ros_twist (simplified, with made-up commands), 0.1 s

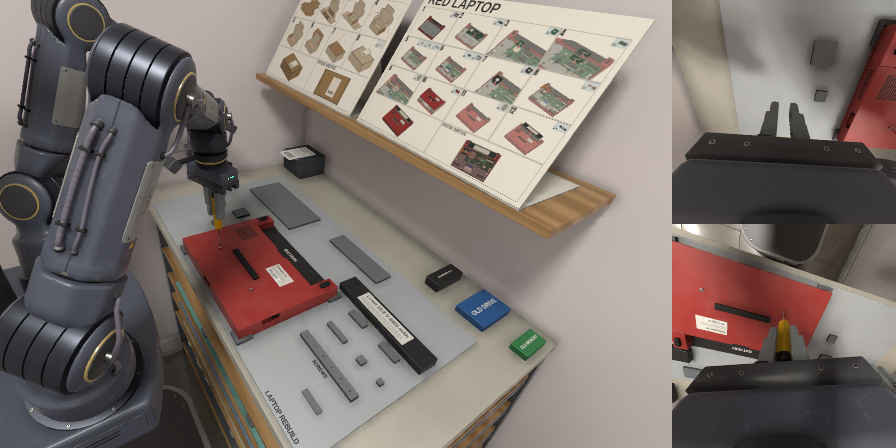R 364 87 149, 1 0 -100, -37 93 0, 16. L 420 323 103, 0 0 -100, 0 -100 0, 15. Base. Camera 134 -632 620, 53 64 -55, 81 -58 10

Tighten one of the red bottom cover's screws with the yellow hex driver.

right_twist: {linear: {x: 0.001, y: 0.004, z: -0.001}, angular: {x: 0.00, y: 0.00, z: -2.14}}
right_gripper: {position: 0.000}
left_twist: {linear: {x: 0.000, y: 0.000, z: 0.000}, angular: {x: 0.00, y: 0.00, z: 0.00}}
left_gripper: {position: 0.015}
cmd_vel: {linear: {x: 0.000, y: 0.000}, angular: {z: 0.00}}
